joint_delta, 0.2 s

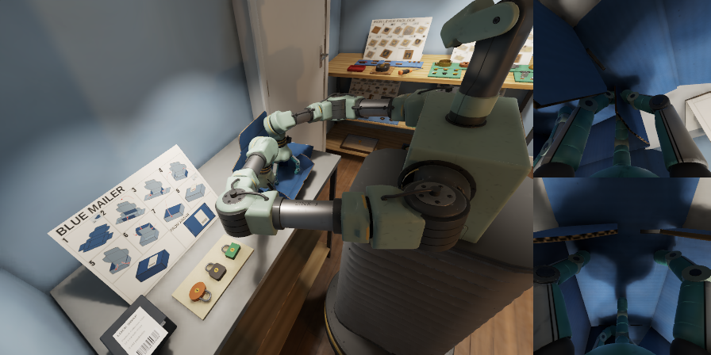R joints 75 19 -77 85 116 -119 -51, 532 -73 17, -1 0 -100, -91 42 1, 100, tips 0 -58 147, 50 28 146, -50 29 146. L joints 84 24 -93 98 102 -99 18, 542 84 23, 22 1 -97, -4 100 0, 0, tips 0 7 145, 3 -6 145, -6 -5 144. Torso joints 339. Base. Camera 94 582 677, 48 -59 -65, -84 -53 -13

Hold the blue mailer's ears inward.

R506502497504503500510504t500491501i497504502m496497501 L494498501488500503488536t500473480i470521468m529518472 B500500500
